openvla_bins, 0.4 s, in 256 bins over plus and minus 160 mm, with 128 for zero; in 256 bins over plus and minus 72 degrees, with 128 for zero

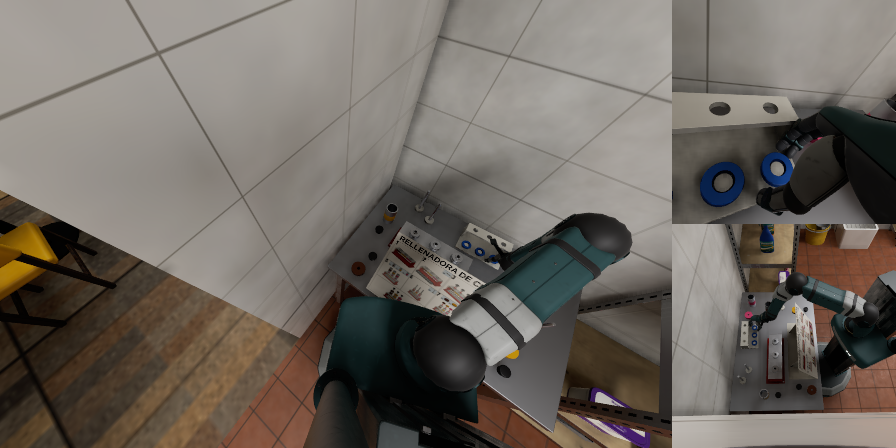R 680 151 960, -9 24 97, 98 -14 13, 50, tips 15 14 124, 24 79 125, 7 80 125. Base. Camera 931, 0 -51 -86

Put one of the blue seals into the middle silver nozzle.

128 129 128 128 128 128 110 128 132 128 128 124 128 128 124 128 128 128 128
